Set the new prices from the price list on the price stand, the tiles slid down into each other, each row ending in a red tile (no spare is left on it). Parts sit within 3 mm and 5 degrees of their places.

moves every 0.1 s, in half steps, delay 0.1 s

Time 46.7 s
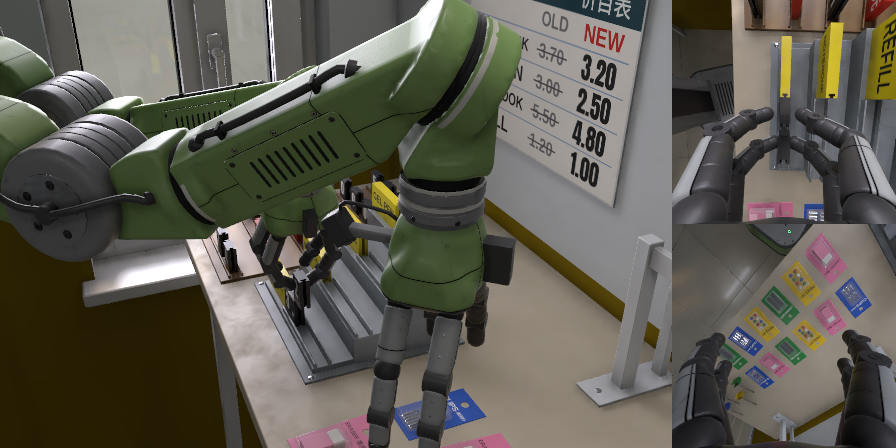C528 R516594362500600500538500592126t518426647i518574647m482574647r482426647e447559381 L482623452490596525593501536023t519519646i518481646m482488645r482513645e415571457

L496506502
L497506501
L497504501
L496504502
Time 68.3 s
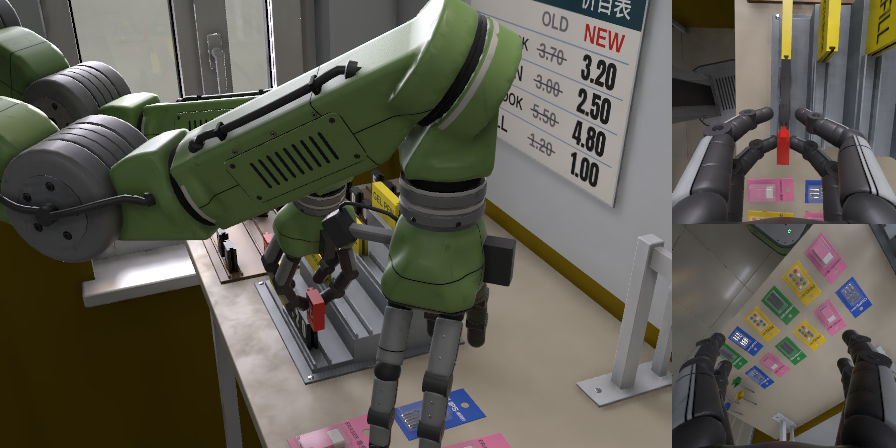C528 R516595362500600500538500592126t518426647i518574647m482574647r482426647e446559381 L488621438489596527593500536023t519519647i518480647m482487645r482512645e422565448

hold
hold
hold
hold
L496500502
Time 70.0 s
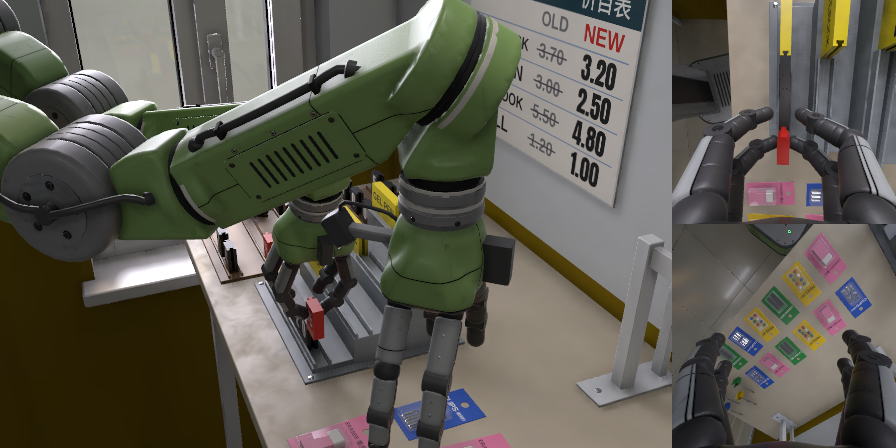C528 R516595362500600500538500592126t518426647i518574647m482574647r482426647e446559381 L487626439490597523594501535023t519519647i518480647m482487645r482512645e420569451

L497508501
L497510501
L497510501
L497510501
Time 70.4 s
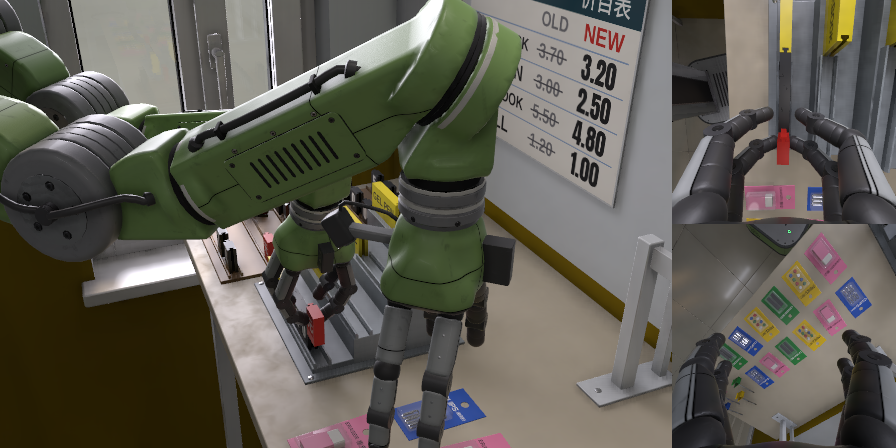C528 R516595362500600500538500592126t518426647i518574647m482574647r482426647e446559381 L487629439490597523594501535023t519519647i518480647m482487645r482512645e420569451

L497510501
L497510501
L497508501
L497508501
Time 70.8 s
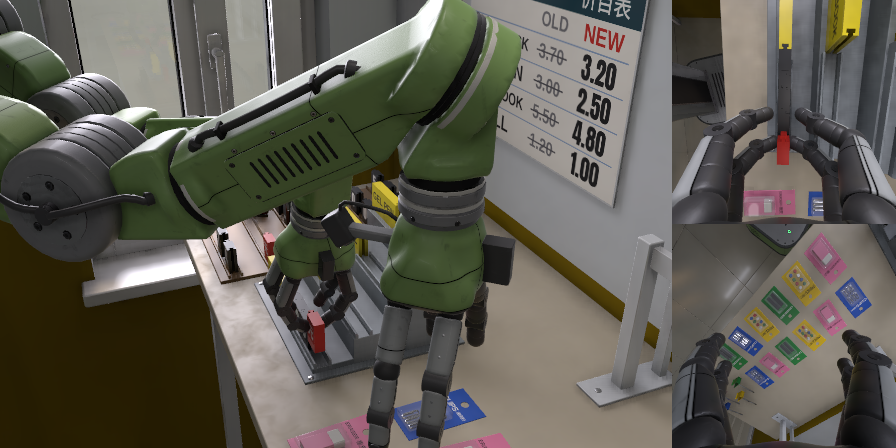C528 R516595362500600500538500592126t518426647i518574647m482574647r482426647e446559381 L487631439490597523594501535023t519519647i518480647m482487645r482512645e420570451

L497510501
L496510502
L496510502
L497510501
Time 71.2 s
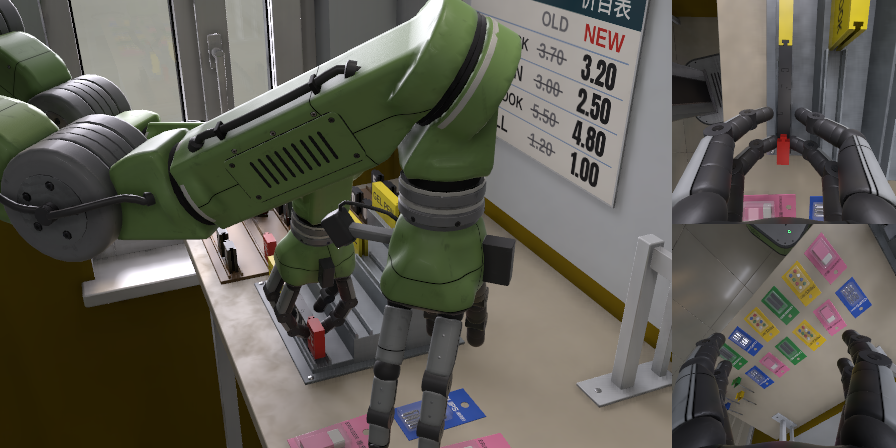C528 R516595362500600500538500592126t518426647i518574647m482574647r482426647e446559381 L487634439490597523594501535023t519519647i518480647m482487645r482512645e420570451

L497510501
hold
L497500501
hold
hold
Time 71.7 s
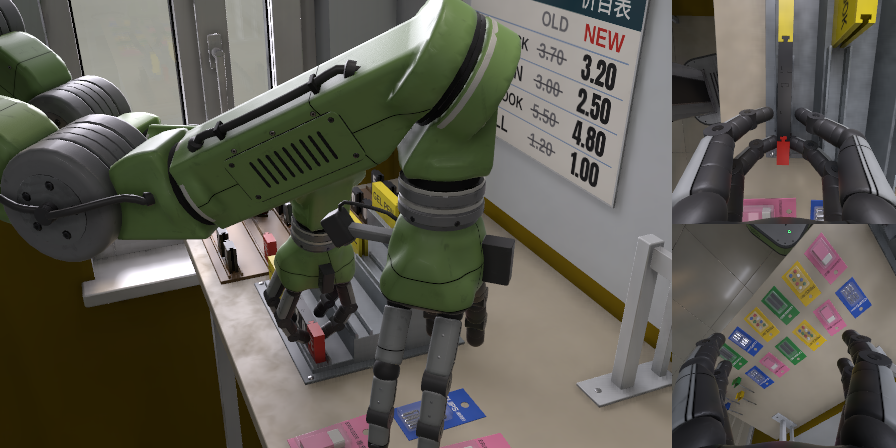C528 R516595362500600500538500592126t518426647i518574647m482574647r482426647e446559381 L487635439491597523594501535023t519519647i518480647m482487645r482512645e420571451

Lm500510496r500490496
Lm500502499r500498499
L497494501t500501500i500499500m500499500r500501500
L497486501t500502500i500498500m500499500r500501500
L496462502t500503500i500497500m500498500r500501500
L491438506t500503500i500497500m500498500r500502500
L484430521502500501500t500501500i500499500
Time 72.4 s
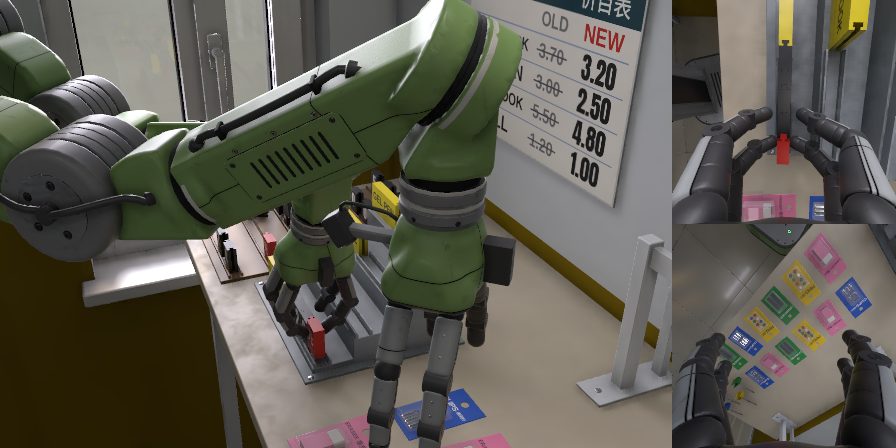C528 R516595362500600500538500592126t518426647i518574647m482574647r482426647e446559381 L487630440491597523594501535027t519522647i518478647m482485645r482514645e419570451

L474438540m500496500r500504500
L460458565503500502500m500495501r500505501
L449480581r500505501
L444500588m500497501r500504501
